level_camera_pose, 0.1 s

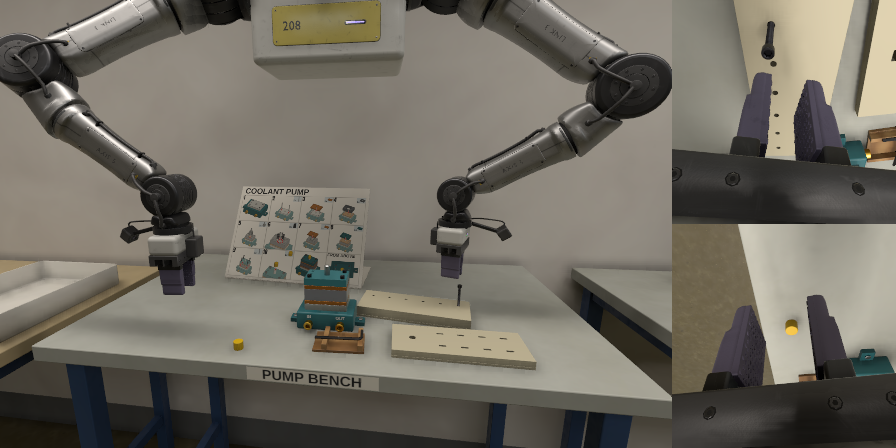R -304 250 641, 0 100 0, 4 0 100, 34. L 259 267 755, 0 100 0, -49 0 -87, 21. Base. Camera 1240, 0 21 98, 100 1 0
R424563410500600500504500600034 L565567439500600500451500413021 B500500500

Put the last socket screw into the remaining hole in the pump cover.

L569569440500600500464500407021
